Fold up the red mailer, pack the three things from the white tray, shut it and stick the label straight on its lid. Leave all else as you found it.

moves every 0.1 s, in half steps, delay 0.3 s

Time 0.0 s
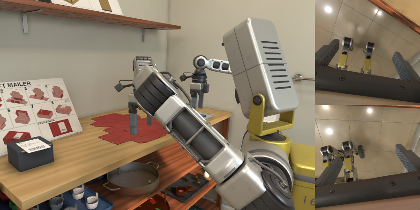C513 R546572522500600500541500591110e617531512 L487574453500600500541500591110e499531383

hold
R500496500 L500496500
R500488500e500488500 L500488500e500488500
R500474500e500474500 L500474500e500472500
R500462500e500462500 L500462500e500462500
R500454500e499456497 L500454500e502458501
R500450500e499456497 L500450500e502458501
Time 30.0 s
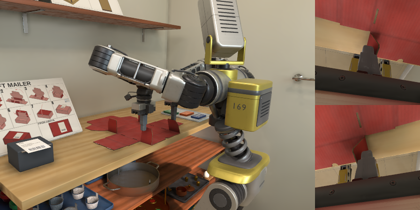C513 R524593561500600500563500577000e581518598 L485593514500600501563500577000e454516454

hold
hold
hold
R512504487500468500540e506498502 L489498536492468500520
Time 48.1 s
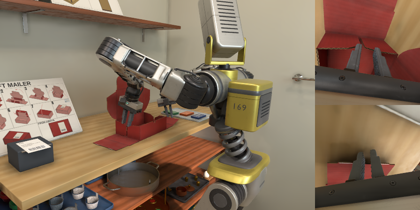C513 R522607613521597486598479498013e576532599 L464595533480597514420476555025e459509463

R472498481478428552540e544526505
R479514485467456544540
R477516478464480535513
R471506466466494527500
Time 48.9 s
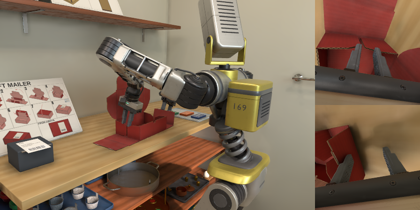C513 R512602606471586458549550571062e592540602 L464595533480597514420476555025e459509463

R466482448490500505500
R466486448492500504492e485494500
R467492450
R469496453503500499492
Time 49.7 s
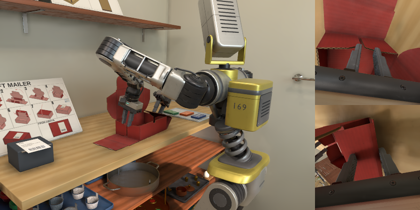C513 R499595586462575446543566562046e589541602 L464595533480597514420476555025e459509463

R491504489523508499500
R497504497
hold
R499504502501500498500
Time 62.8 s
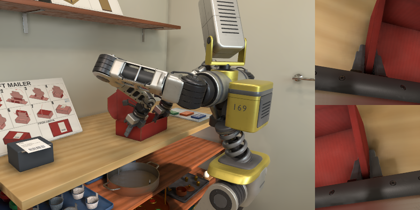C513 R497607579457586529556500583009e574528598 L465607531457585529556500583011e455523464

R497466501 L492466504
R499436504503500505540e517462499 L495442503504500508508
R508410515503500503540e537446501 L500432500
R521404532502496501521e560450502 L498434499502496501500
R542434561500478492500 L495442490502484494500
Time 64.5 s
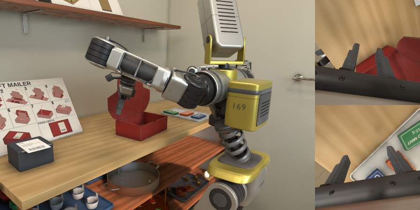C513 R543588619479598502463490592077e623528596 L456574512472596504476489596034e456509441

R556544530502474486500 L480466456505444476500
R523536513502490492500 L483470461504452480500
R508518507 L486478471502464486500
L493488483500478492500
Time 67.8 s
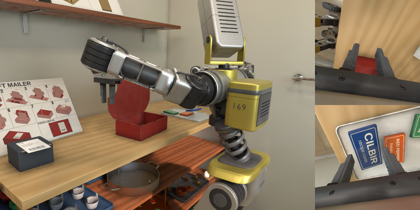C513 R557589626500600501422500562058e625530596 L449561496500600499417500556034e457511424

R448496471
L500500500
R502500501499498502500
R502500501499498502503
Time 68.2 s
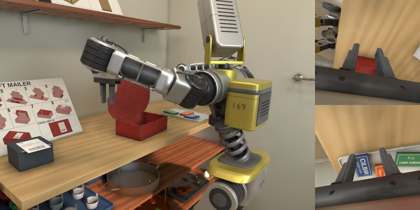C513 R535586613501600501420500560048e607523600 L449561495500600499417500556034e457511424

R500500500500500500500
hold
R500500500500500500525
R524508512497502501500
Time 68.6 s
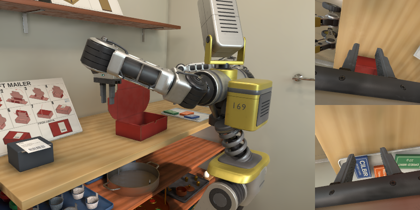C513 R535586613500600500420500559051e606523600 L449561496500600500417500556034e457511424

R559518527494504505500
R581530536491504508500
R582540538489504507500
R570540532492504506500
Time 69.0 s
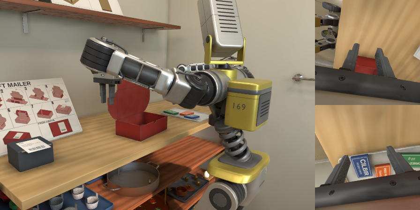C513 R538587615499600499420500560076e607524600 L449561495500600500417500556034e457511424

R551534524494504505500
R531522514
hold
R502502501500500500500
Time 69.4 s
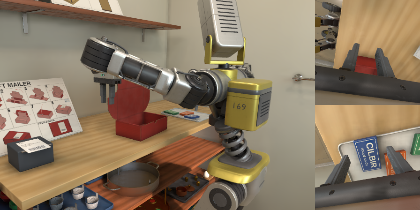C513 R555595622494600493422500563076e622531597 L449561496500600500417500556034e457511424

hold
R500500500500500500497
R496510501500502500500
R489528501501502498500
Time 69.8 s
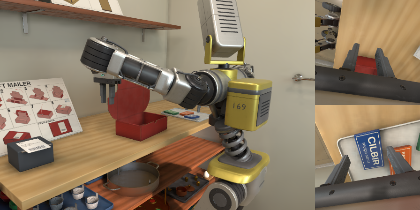C513 R557597623493599492422500563076e625532596 L449561496500600500417500556034e457511424

R490542499
R493550496503502499500e484498505
R499538497e491498503
R498516499e497502501
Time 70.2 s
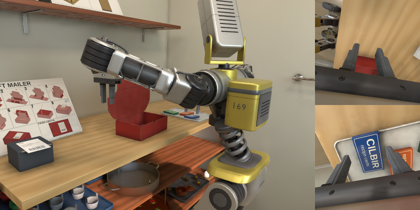C513 R556601623494600492423500564073e624533597 L449561496500600500417500556034e457511424

hold
hold
R500498500500500500475
hold
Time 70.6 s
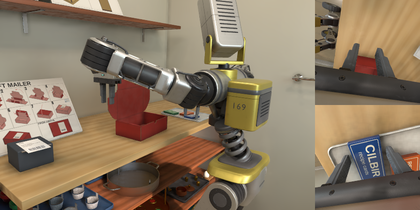C513 R555608623494600493424500565073e621533598 L449561496500600500417500556034e457511424

hold
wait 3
R498450499500498500500
R489402495
R460400479501498498500
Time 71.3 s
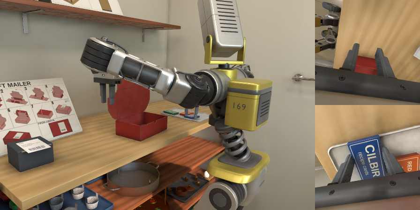C513 R555608623494600493424500565057e622533598 L449561496500600499417500556034e457511424

R430428463503496497500
R405458454503494497500e421464517
R397478447503494497500e410462514
R394488444505494497500
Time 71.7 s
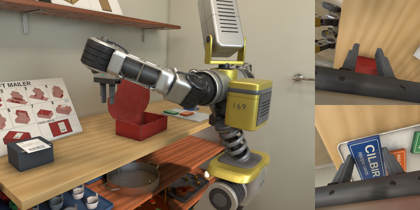C513 R552592621494600493423500564057e621530597 L449561495500600500417500556034e457511424

R396490438504494499500
R402492430503494499500
R412494420503496499500e407482490
R421498410503496499500e413480483
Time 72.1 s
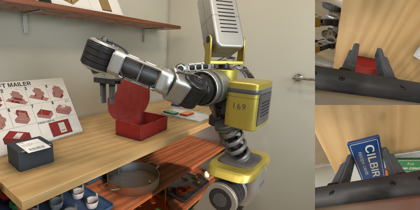C513 R530586610498600496420500560057e602523600 L449561496500600499417500556034e457511424

R429498405503494499500e417482478
R432500401503496499500e416490474
R433500399e416492467
R433500399500498500500e416492461
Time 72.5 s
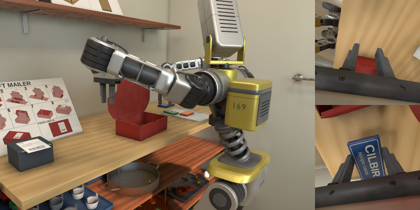C513 R511585593499600499418500557057e582519598 L449561496500600499417500556034e457511424

R433500399e416496455
R432508401e416502449
R437524407e421512446
R454560431
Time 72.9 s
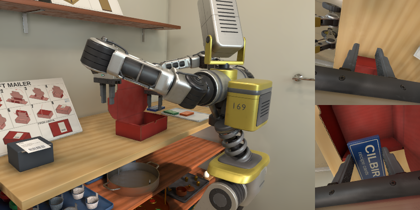C513 R496585571500600500417500555057e564516591 L449561496500600499417500556034e457511424

R475590461
R490588486
R499570497
R500550500e494522498
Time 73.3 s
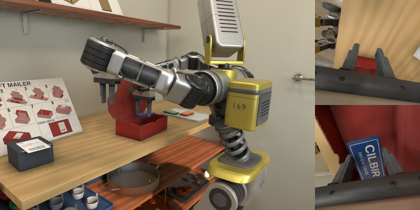C513 R483591552501600500417500555057e547520581 L449561495500600500417500556034e457511424

R502536501e493512496
R499518502
hold
hold
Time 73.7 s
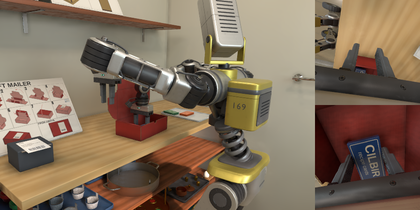C513 R482607550500600500417500555057e543528579 L449561496500600500417500556034e457511424

hold
R502500501500500500513
hold
R500500500
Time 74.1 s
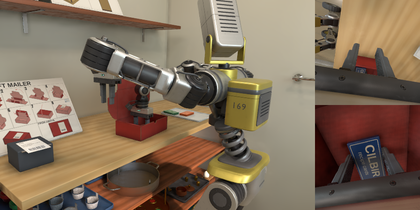C513 R481609550500600500417500555057e543529579 L449561496500600500417500556034e457511424

hold
R500484500
R500456500
R503424505500502500494
R510398514
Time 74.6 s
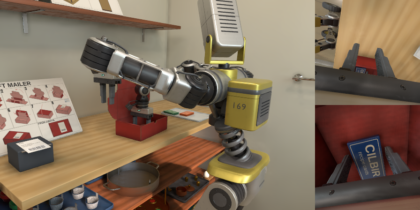C513 R482609550500600500417500555070e543529579 L449561496500600500417500556034e457511424

R526400537503494499500e543444522
R548428569503482499500e565458539
R563462593504472499500e581478550
R570488604504462499500e586494552
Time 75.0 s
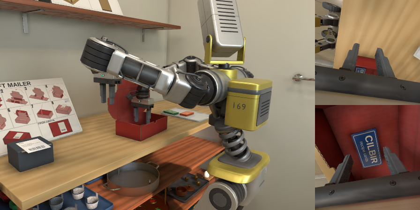C513 R482594552500600500417500556064e546522581 L449561496500600500417500556034e457511424

R572500604506458500500e588506548
R572502604506456500500e590508541
R572502604506456500500e592508533
R570504606506454500500e586516527
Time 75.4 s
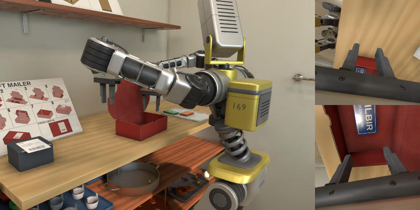C513 R495584570499600503408498538064e563516591 L449561496500600500417500556034e457511424

R563506608508454500500e579520521
R555508612508456500500e569518513
R543510616507456498500e552518508
R533514621507454498500e532520506
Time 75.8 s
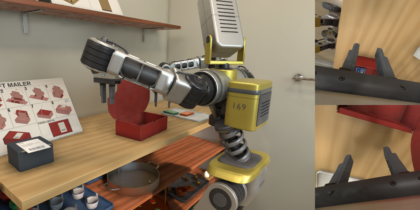C513 R511584593497600507400497506064e583519599 L449561496500600500417500556034e457511424

R526518623506454500500e515520505
R522518624508456500500
R518520623508456500500
R516524622508454500500
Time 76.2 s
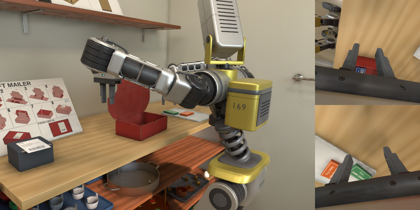C513 R521587618494599510404497472064e594523601 L449561496500600500417500556034e457511424

R513532598506464502500
R509542559504482501500
R500536525
R498518508
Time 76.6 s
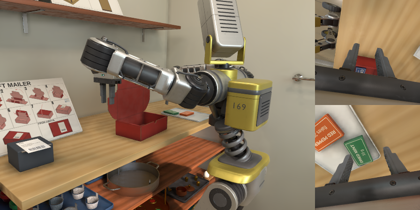C513 R525591645490599512419499442064e593528602 L449561496500600500417500556034e457511424

hold
R498500499
hold
hold
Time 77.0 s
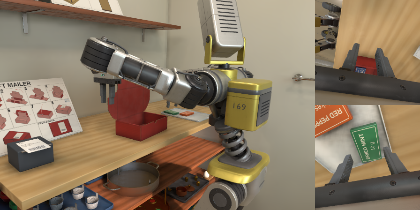C513 R527598653489599513423500436064e589533602 L449561496500600500417500556034e457511424

hold
R497500497
hold
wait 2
R499518502500500500511
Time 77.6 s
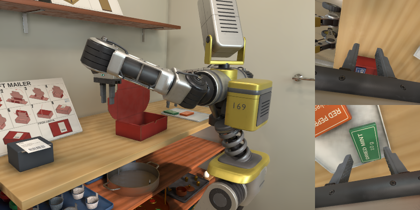C513 R527598653489599513423500436064e589533602 L449561496500600500417500556034e457511424

R499536504e490510499
R499542502
R499536502
R500522500
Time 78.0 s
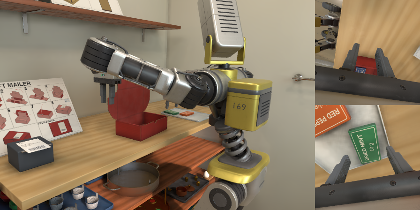C513 R526601653489598513423500436075e589534602 L449561495500600500417500556034e457511424

hold
hold
R500500500500500500474
R500500500
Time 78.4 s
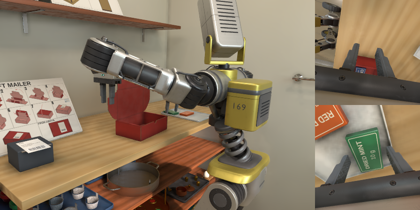C513 R526607653489599513423500436075e587536602 L449561496500600500417500556034e457511424

hold
hold
hold
hold
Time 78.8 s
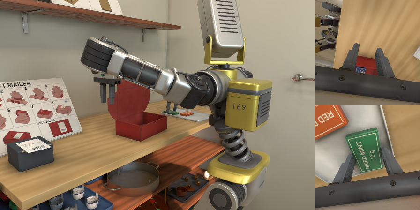C513 R526607653489599513423500436054e587536602 L449561496500600500417500556034e457511424

hold
hold
R502498501
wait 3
R499446496500506500500
R497398482500516500500
R491402441500538500500e528442498
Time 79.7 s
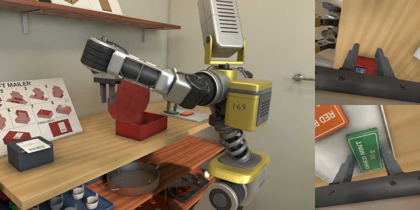C513 R527607653489599513423500436054e587536602 L449561496500600500417500556034e457511424

R483440400500558500500e526448496
R479468380500568500500
R477482373498570499500
R477488371498570499500
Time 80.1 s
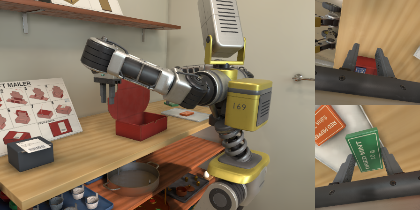C513 R525590644491598516412500452054e591528601 L449561496500600500417500556034e457511424

R474490368498570499500e459474491
R463492371498570499500e442470486
R453496374498568499500
R441498379498562499500
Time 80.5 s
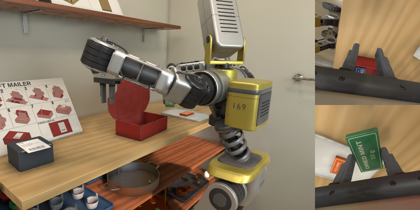C513 R520586617500598518400499503054e592522600 L449561496500600499417500556034e457511424

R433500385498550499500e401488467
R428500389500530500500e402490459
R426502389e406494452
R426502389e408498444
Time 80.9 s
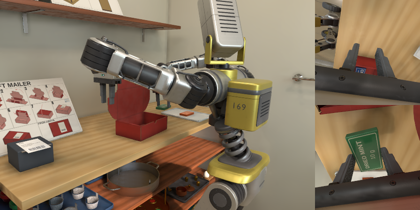C513 R509584591508598515412500548054e576517597 L449561496500600499417500556034e457511424

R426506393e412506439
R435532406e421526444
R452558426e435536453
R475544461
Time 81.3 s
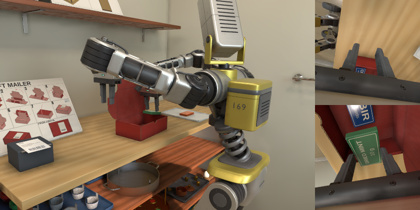C513 R493585567510598515417500556049e555515586 L449561496500600499417500556034e457511424

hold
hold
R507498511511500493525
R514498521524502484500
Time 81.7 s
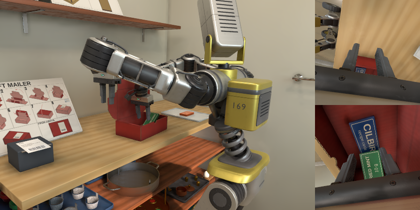C513 R484593554510598515417500556049e542521576 L449561496500600499417500556034e457511424

R517498526529502482500
R519498527527500481500
R519496527527500481500
R517496526527500481500
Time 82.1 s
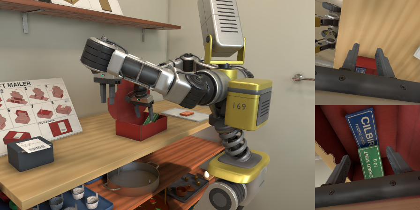C513 R486593557517595525417500556074e540520574 L449561495500600500417500556034e457511424

R514496521524500484500
R510498514516500488500
R506498508508502494500
hold
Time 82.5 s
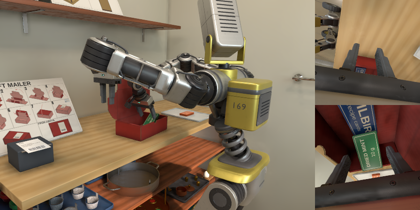C513 R490592562530585543417500556074e535520568 L449561496500600499417500556034e457511424

hold
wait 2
R506518508503498499500e500502500
R512534516e499510504
R513538519503500499500
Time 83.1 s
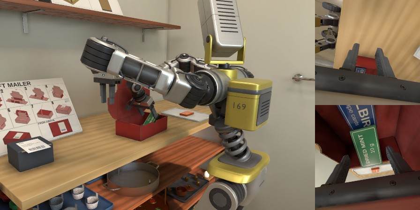C513 R491592564533581548418500557074e534521566 L449561496500600500417500556034e457511424

R513532519
R509518511
hold
hold
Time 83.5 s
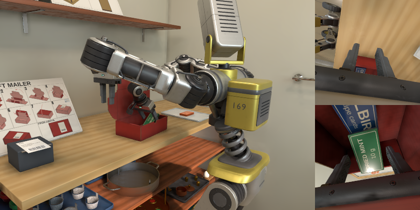C513 R493597567534580549418500557074e534523566 L449561496500600499417500556034e457511424

R498500499500500500474
hold
R500500500
hold
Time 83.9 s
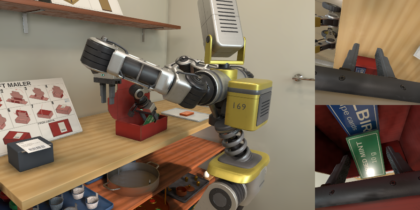C513 R494600568534580549418500557074e535524568 L449561496500600500417500556034e457511424

hold
hold
R495494494494498505500
R491490489487496508500
R485492481479498514500
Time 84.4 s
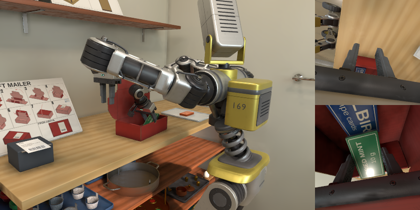C513 R494600568534580549418500557054e534524568 L449561496500600500417500556034e457511424

R482500471471500518500
R477508466469500520500
R476514463469500520500e519506525
R476516463469500520500e519510525
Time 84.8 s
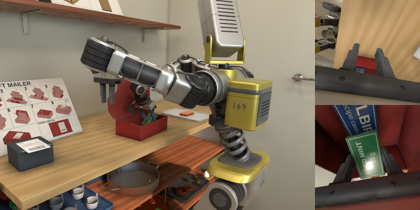C513 R492598565526588540417500555054e537522570 L449561496500600500417500556034e457511424

R477516466471500520500e521516527
R481518473471500520500e524520531
R487520481473500519500e526522531
R493522487481500513500e520520523
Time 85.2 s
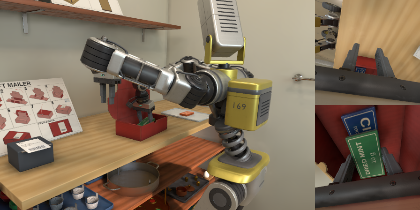C513 R486601557512598518417500555054e541524576 L449561496500600500417500556034e457511424

R496520492489500507500e509516511
R497512497495500503500
hold
hold
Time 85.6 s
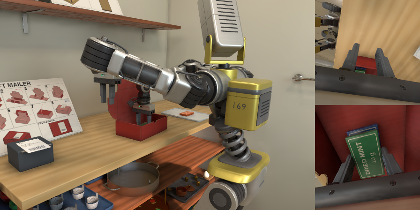C513 R484606553501600502417500555054e545528582 L449561496500600499417500556034e457511424

hold
R502502501500500500515
hold
hold
hold
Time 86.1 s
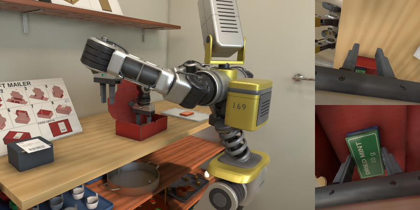C513 R484606553500600500417500555054e546529582 L449561496500600500417500556034e457511424

hold
hold
R498484499
R498456499
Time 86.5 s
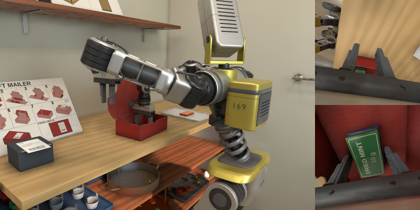C513 R484607553500600500417500555069e546530583 L449561496500600500417500556034e457511424

R502424507500500500508
R511400518e524448510
R527410542e543448522
R550444576500502500500e565468539
